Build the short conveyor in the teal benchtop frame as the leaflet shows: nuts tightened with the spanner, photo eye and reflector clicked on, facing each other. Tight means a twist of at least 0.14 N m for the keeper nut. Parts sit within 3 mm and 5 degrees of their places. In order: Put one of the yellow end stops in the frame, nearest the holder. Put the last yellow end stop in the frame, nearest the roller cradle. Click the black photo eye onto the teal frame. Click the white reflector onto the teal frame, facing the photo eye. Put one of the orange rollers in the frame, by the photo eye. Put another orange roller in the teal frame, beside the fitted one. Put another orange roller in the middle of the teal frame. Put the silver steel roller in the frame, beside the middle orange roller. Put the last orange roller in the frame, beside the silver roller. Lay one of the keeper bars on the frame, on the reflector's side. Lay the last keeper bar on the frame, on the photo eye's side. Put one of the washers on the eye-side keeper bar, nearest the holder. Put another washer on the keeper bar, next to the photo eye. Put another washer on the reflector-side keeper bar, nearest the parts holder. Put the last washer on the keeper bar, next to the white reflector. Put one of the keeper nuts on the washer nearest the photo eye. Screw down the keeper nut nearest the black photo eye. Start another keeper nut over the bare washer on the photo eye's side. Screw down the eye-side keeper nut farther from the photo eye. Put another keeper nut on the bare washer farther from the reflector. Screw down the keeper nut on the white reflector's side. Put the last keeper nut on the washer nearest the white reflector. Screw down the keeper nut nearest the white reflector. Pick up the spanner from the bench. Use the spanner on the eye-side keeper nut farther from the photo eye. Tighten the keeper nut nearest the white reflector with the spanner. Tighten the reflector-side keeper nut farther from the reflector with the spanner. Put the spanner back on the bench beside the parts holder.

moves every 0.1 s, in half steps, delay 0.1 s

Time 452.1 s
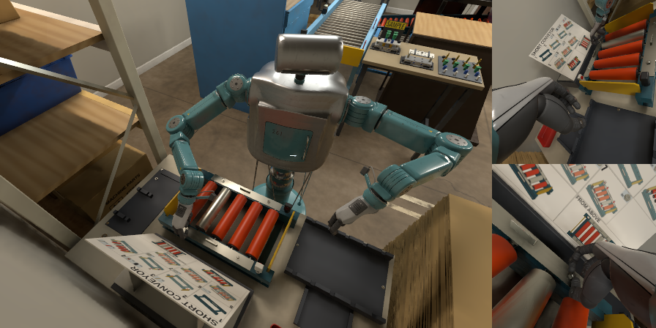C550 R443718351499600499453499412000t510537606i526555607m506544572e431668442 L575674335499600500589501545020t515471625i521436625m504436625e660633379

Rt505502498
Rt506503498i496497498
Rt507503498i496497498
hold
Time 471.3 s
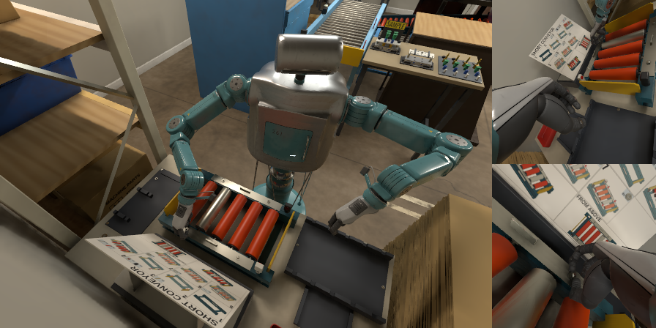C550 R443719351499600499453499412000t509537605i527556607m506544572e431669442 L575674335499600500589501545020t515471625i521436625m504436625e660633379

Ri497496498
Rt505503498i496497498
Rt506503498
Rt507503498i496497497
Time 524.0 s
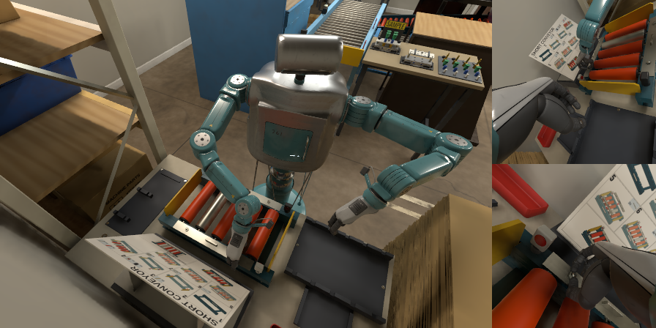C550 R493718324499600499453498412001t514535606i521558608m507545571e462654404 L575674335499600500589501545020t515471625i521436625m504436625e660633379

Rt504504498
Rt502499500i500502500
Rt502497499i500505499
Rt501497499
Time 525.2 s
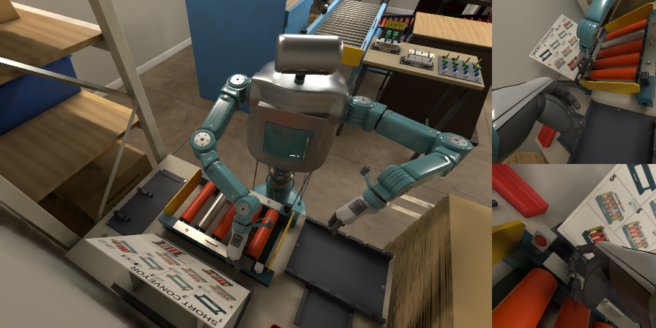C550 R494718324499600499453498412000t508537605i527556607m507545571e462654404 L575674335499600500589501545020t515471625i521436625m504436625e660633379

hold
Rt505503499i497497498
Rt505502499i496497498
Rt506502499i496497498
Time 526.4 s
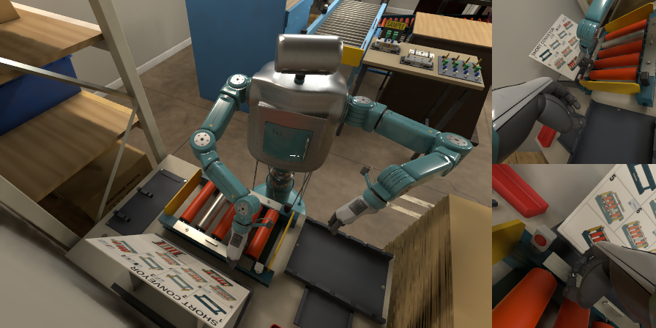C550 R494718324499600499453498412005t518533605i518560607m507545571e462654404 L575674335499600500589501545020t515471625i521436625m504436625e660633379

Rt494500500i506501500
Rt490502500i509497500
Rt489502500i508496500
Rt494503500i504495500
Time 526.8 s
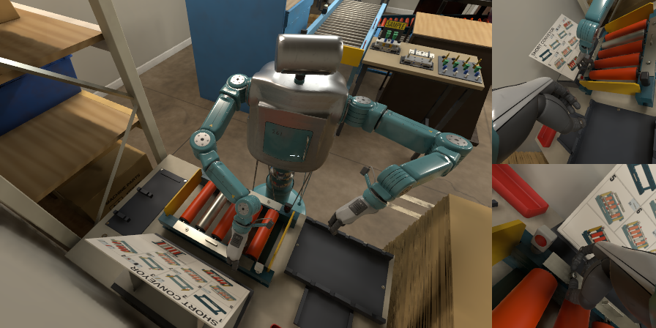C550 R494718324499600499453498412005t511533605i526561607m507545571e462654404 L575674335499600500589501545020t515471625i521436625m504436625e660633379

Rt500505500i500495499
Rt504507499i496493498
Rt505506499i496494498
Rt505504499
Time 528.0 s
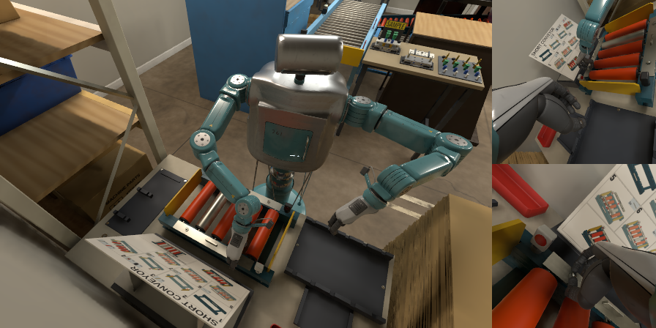C550 R494719324499600499453498412001t516535606i520558608m507545571e462655404 L575674335499600500589501545020t515471625i521436625m504436625e660633379

Rt502498500i498502500
Rt502497500i499505500
Rt501497500
Rt496499500i504502500
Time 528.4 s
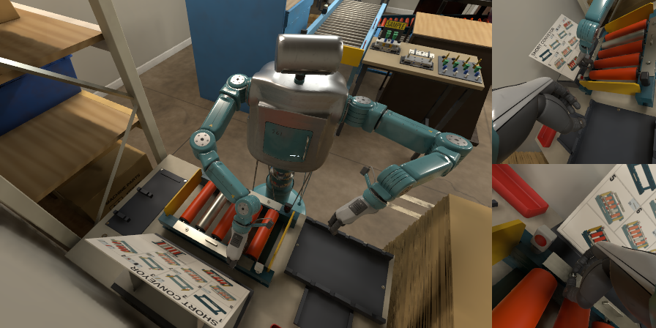C550 R494718324499600499453498412005t518533606i518561608m507545571e462654404 L575674335499600500589501545020t515471625i521436625m504436625e660633379

Rt491501500i508499500
Rt489502500i510496500
Rt492503500i506496499
Rt498504500i502495499
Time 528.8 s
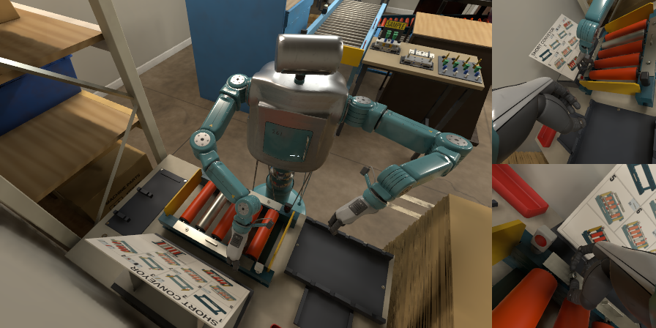C550 R494718324499600499453498412004t509533606i527560608m507545571e462654404 L575674335499600500589501545020t515471625i521436625m504436625e660633379

Rt503506499i498494498
Rt505507498i496493498
Rt505504499
Ri496496499
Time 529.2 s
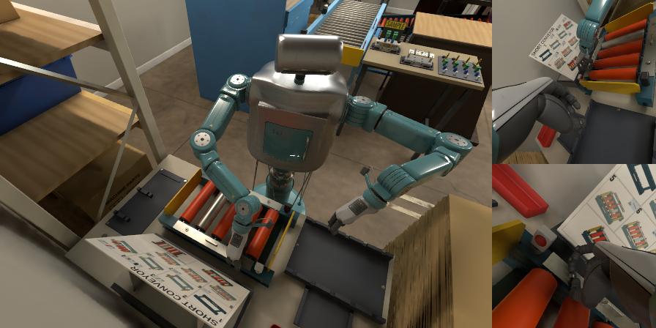C550 R494718324499600499453498412000t509537606i527556607m507545571e462654404 L575674335499600500589501545020t515471625i521436625m504436625e660633379

R500502500t505503498
Rt505503498i496497498
Rt506503498i496497497
Rt507503498i496497497
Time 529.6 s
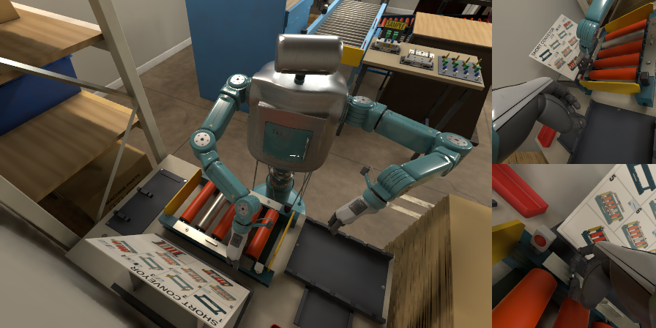C550 R493718324499600499453498412000t511536606i524557608m507545571e462654404 L575674335499600500589501545020t515471625i521436625m504436625e660633379

Rt507503498i496497498
Rt506503498
Rt505504498
Rt502499500i499501500
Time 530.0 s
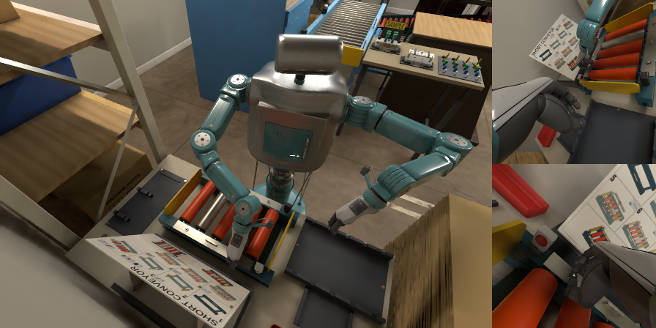C550 R494719324499600499453498412002t517535606i519558608m507545571e462655404 L575674335499600500589501545020t515471625i521436625m504436625e660633379

Rt501498500i499504500
Rt501497500i500505500
Rt498498500i502504500
Rt493499500i506501500
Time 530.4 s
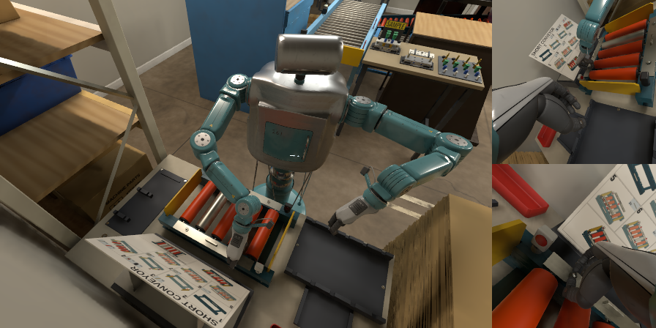C550 R494719324499600499453498412006t518532606i518562608m507545571e462655404 L575674335499600500589501545020t515471625i521436625m504436625e660633379

Rt489501500i509497500
Rt490502500i508496500
Rt496504500i504495499
Rt501506499i499494498
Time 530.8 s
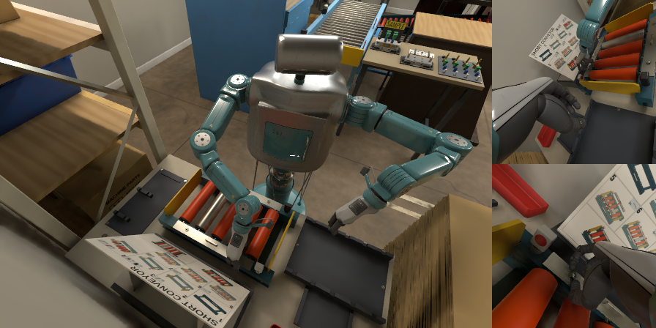C550 R494719324499600499453498412004t507533606i528559608m507545571e462655404 L575674335499600500589501545020t515471625i521436625m504436625e660633379

Rt504507499i496493498
Rt505505499
Ri497496499
Rt505503499
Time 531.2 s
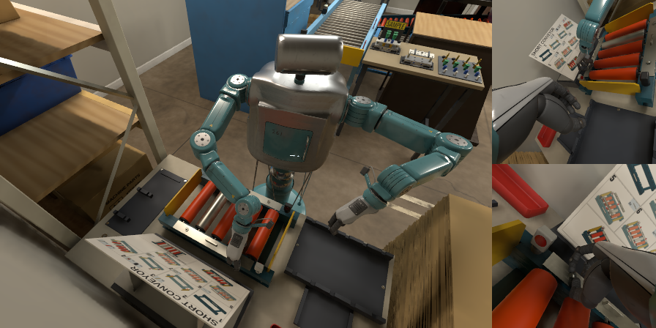C550 R494718324499600499453498412000t509537606i526556607m507545571e462654404 L575674335499600500589501545020t515471625i521436625m504436625e660633379

Ri496497498
Rt506502498
Rt506502498i496497497
Rt506502498i496497497
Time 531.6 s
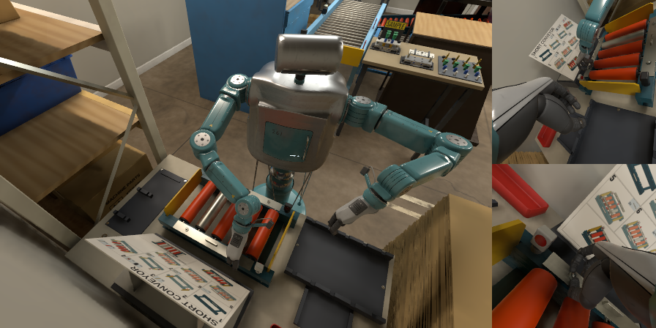C550 R494718324499600499453498412000t512536606i523557608m507545571e462654404 L575674335499600500589501545020t515471625i521436625m504436625e660633379

Rt506503498
Ri498496498
Rt503499500i499500500
Rt503498500i499503500
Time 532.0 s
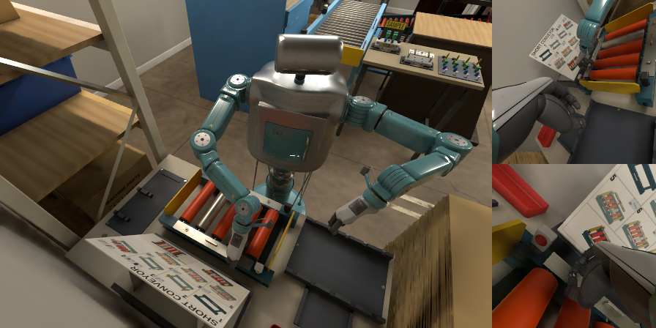C550 R494719324499600499453498412001t516535606i519558607m507545571e462655404 L575674335499600500589501545020t515471625i521436625m504436625e660633379

Rt503497500i499505500
Rt500498500i501505500
Rt495499500i505503500
Rt490501500i508501501
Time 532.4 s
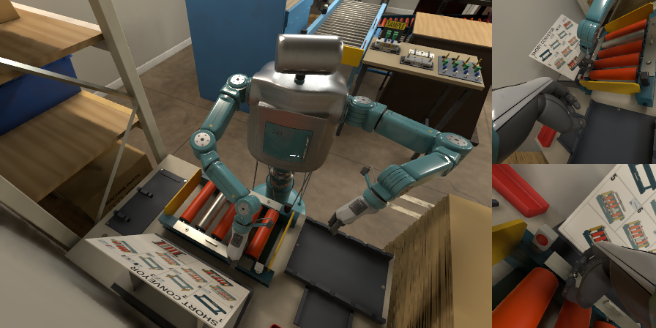C550 R494719324500600499453499412005t518532606i519560607m507545571e462655404 L575674335499600500589501545020t515471625i521436625m504436625e660633379

Rt489502500i508497500
Rt493503500i505496500
Rt499504499i501495499
Rt503506499i497494499
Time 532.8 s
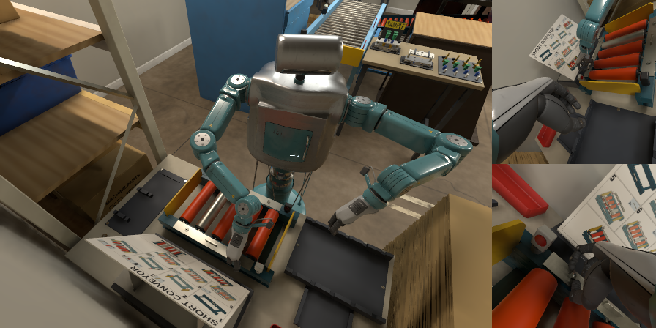C550 R494718324499600499453498412002t507534606i528558607m507545571e462655404 L575674335499600500589501545020t515471625i521436625m504436625e660633379

Rt505507499i496493498
Rt504504500i496495499
Rt505503499i497496498
Ri496497497
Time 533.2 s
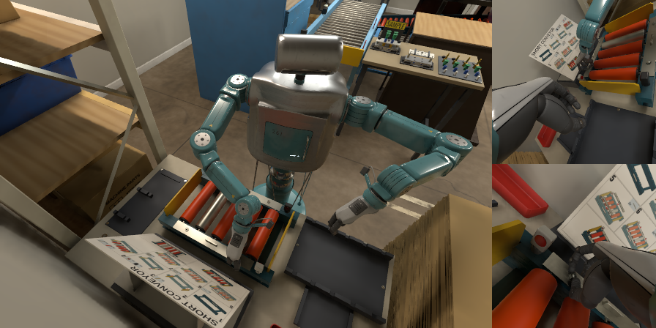C550 R494718324499600498453498412000t509537606i526556608m507545571e462654404 L575674335499600500589501545020t515471625i521436625m504436625e660633379

Rt505503498i496497497
Rt506503498
Rt507503498i497497498
Rt507503498i497496498
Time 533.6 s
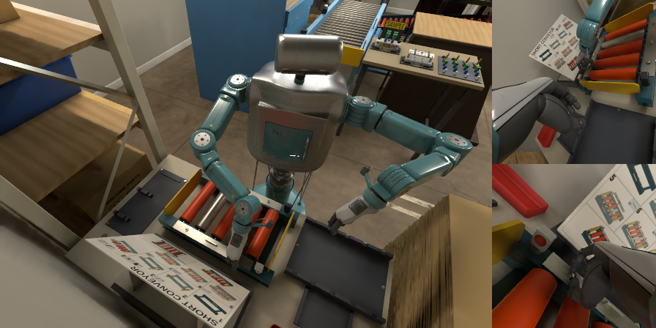C550 R493718324499600499453498412001t512536606i522557608m507545571e462654404 L575674335499600500589501545020t515471625i521436625m504436625e660633379

Rt506504498i497496498
hold
Rt502499499i499501499
Rt502498499i499504499
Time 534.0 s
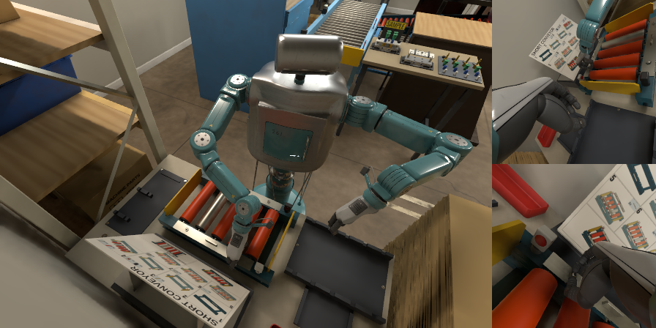C550 R494718324499600499453498412002t517534606i518558608m507545571e462654404 L575674335499600500589501545020t515471625i521436625m504436625e660633379

Rt501497499i500505499
Rt497498500i503503500
Rt492500500i507500500
Rt489502500i510496500
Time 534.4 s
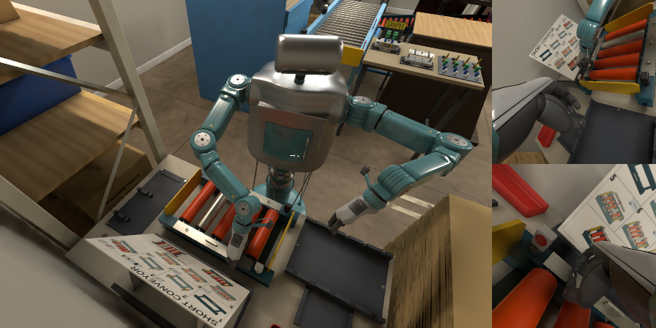C550 R494719324499600499453498412007t517532605i520563607m507545571e462655404 L575674335499600500589501545020t515471625i521436625m504436625e660633379

Rt491503500i507495500
Rt496504500i502495500
Rt502506500i498494499
Rt505507499i496493498
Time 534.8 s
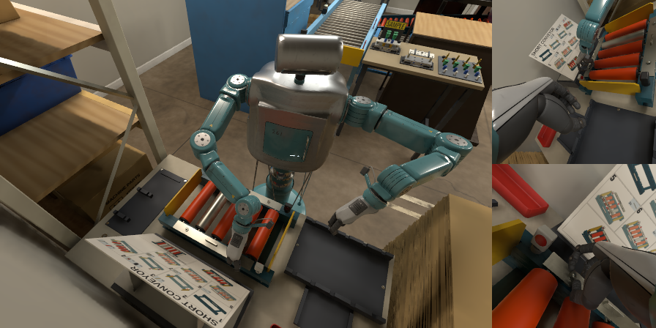C550 R494719324499600499453498412001t507535605i528557607m507545571e462655404 L575674335499600500589501545020t515471625i521436625m504436625e660633379

Rt505505499
Rt504503499
Rt505502499i497497498
Rt505502498i496497498
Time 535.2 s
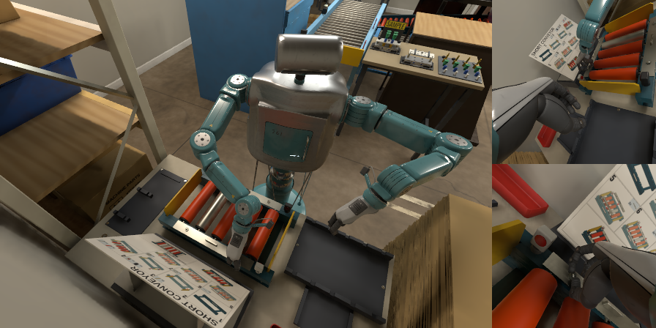C550 R494718324499600499453498412000t510537606i526555607m507545571e462654404 L575674335499600500589501545020t515471625i521436625m504436625e660633379

Rt506502498i495497498
Rt506503498i495497498
Rt506503498
Rt505504498i497496498
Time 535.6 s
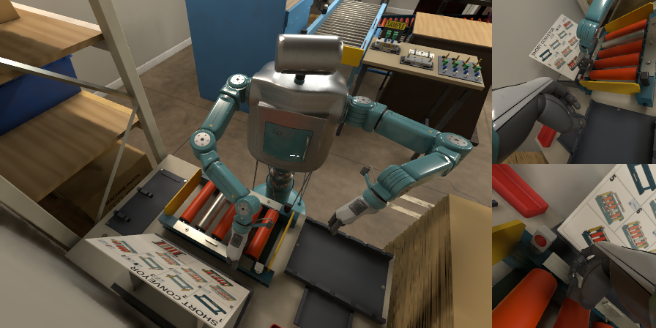C550 R494718324499600499453498412001t514535606i521558608m507545571e462654404 L575674335499600500589501545020t515471625i521436625m504436625e660633379

Rt505504498
Rt502499500i499500499
Rt502498499i500503499
Rt501497499i500505499
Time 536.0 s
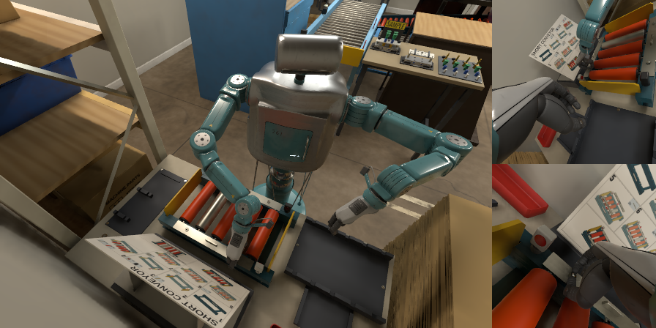C550 R493718324499600499453498412003t518534606i518559608m507545571e462654404 L575674335499600500589501545020t515471625i521436625m504436625e660633379

Rt499498500i502504500
Rt494500500i506501500
Rt490502500i509498500
Rt489503500i508496500
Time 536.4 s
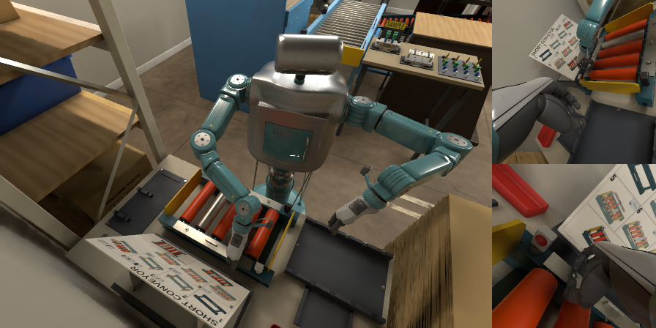C550 R494719324499600499453498412007t515532606i522563607m507545571e462655404 L575674335499600500589501545020t515471625i521436625m504436625e660633379

Rt494503500i504495500
Rt500504500i500494499
Rt504506499i496493498
Rt505506499i496494498
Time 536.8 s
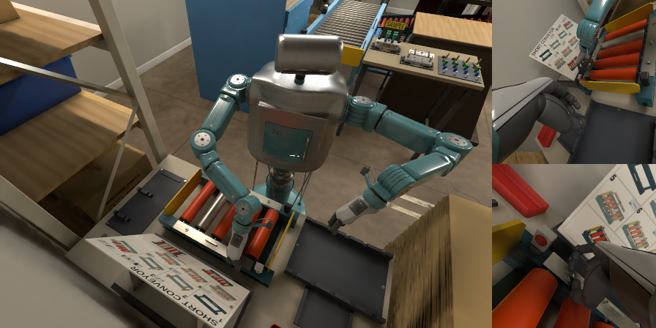C550 R494719324499600499453498412000t508536606i528556607m507545571e462655404 L575674335499600500589501545020t515471625i521436625m504436625e660633379

Rt504504499
Ri497497498
Rt505503498i496497498
R500502500t506502498i496497498
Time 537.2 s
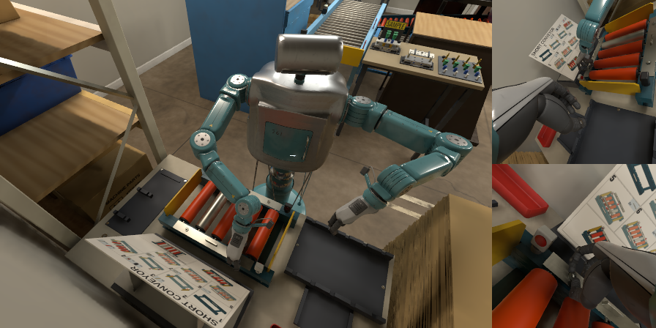C550 R494718324499600499453498412000t509537606i526556607m507545571e462654404 L575674335499600500589501545020t515471625i521436625m504436625e660633379

Rt507503498i496497498
Rt506503498i496496498
Rt506504498
Ri498496498
